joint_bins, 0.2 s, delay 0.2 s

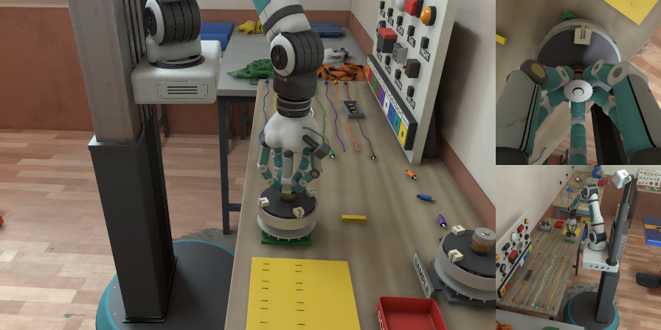R joints 57 25 114 -1 41 153, 320 -401 118, -1 0 -100, -87 49 1, 27, tips 0 -21 147, 20 -6 147, 13 17 147, -13 17 147, -21 -7 146. Torso joints 729. Base. Camera 235 -1089 565, 1 86 -51, 100 -1 0

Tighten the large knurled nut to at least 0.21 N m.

128 128 128 128 128 130 49 128 126 128 128 128 128 129 128 128 127 129 128 127 127 127 128 128 128 128
